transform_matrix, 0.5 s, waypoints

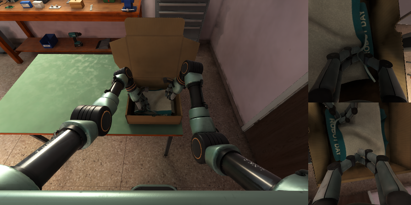R 612 -80 122, 14 34 -93, 99 -6 12, 0, tips 0 -7 144, 12 3 146, -12 3 146. L 566 49 54, -29 -45 -84, -96 15 25, 0, tips 0 4 141, 12 -7 144, -12 -6 144. Base. Head 0 54. Camera 128 0 732, 58 0 -81, 0 -100 0
right matrix: 0.013 0.991 0.136 0.612 0.940 -0.058 0.336 -0.080 0.340 0.124 -0.932 0.122; gripper: 0.000; thumb: 0.000 -0.007 0.144; index: 0.012 0.003 0.146; middle: -0.012 0.003 0.146
left matrix: -0.013 -0.955 -0.295 0.566 -0.880 0.150 -0.450 0.049 0.474 0.254 -0.843 0.054; gripper: 0.000; thumb: 0.000 0.004 0.141; index: 0.012 -0.007 0.144; middle: -0.012 -0.006 0.144
base: 0.000 0.000 0.000
head: 0.001 0.949

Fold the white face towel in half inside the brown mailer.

right matrix: 0.013 0.991 0.136 0.612 0.940 -0.058 0.336 -0.080 0.340 0.123 -0.932 0.122; thumb: 0.000 -0.006 0.144; index: 0.012 0.002 0.146; middle: -0.012 0.002 0.146
left matrix: -0.012 -0.956 -0.295 0.564 -0.880 0.150 -0.450 0.049 0.474 0.254 -0.843 0.055; thumb: 0.000 -0.015 0.129; index: 0.012 0.012 0.135; middle: -0.012 0.011 0.135
